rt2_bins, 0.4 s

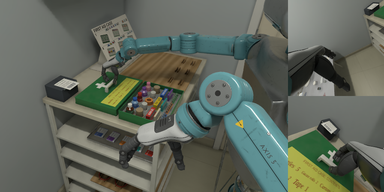R 699 -363 88, 0 0 -100, 95 -30 0, 28, tips 15 26 124, 21 68 125, 4 68 125. L 441 321 293, 0 0 -100, -100 0 0, 96, tips 15 12 123, 21 -106 124, 4 -106 125. Base. Camera 444 652 680, 6 -83 -55, -99 -10 4

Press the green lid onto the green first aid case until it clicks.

0 128 128 119 128 127 128 183 128 128 128 128 128 128 128 128 128 128 128 128 128 128 128 0 128 128 128 128 128 128 128 128 128 128 128 128
